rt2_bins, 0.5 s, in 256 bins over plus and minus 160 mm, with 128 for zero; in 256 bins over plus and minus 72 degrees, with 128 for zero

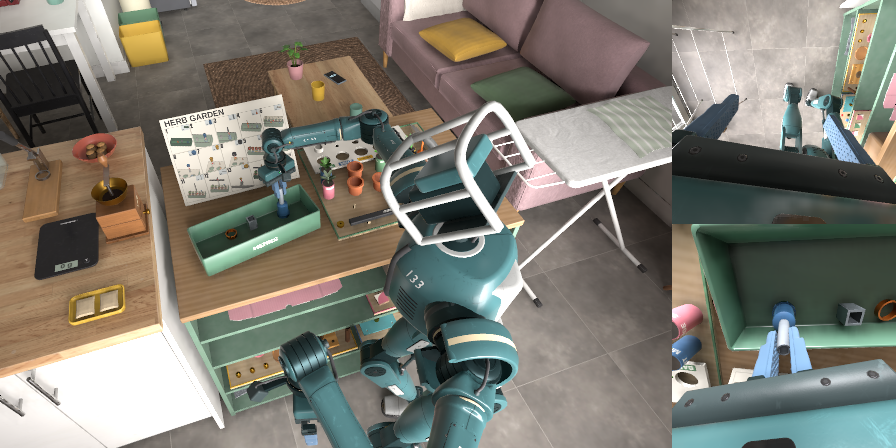R 427 -519 114, -1 0 -100, 80 61 0, 14. L 340 250 295, 0 0 -100, 0 -100 0, 110. Base. Camera 300 579 1174, -3 -66 -75, -100 7 -2

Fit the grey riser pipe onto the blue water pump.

0 128 128 128 128 128 128 194 128 128 128 128 128 128 0 128 128 128
